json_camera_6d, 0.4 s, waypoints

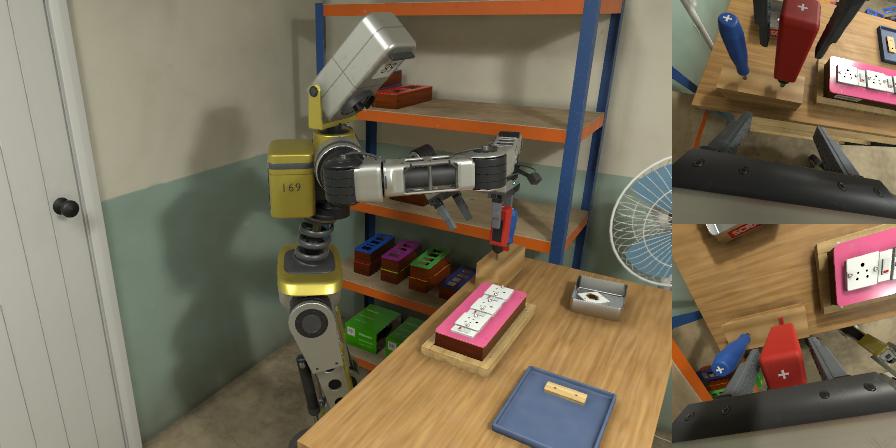R 446 -11 1496, 2 94 35, -59 29 -75, 66. L 349 -9 1565, 49 87 -8, -62 28 -73, 86. Base. Camera 715, -1 -93 -36
{"right": {"position": [0.446, -0.011, 1.496], "rotation": [0.808, 0.195, -0.556, -0.589, 0.294, -0.753], "gripper": 0.066}, "left": {"position": [0.349, -0.009, 1.565], "rotation": [0.611, -0.406, -0.680, -0.625, 0.280, -0.729], "gripper": 0.086}, "base": [0.000, 0.000, 0.000]}

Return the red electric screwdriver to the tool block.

{"right": {"position": [0.441, -0.072, 1.466], "rotation": [0.808, 0.166, -0.566, -0.588, 0.295, -0.753], "gripper": 0.066}, "left": {"position": [0.349, -0.010, 1.565], "rotation": [0.611, -0.406, -0.680, -0.625, 0.280, -0.729], "gripper": 0.086}, "base": [0.000, 0.000, 0.000]}
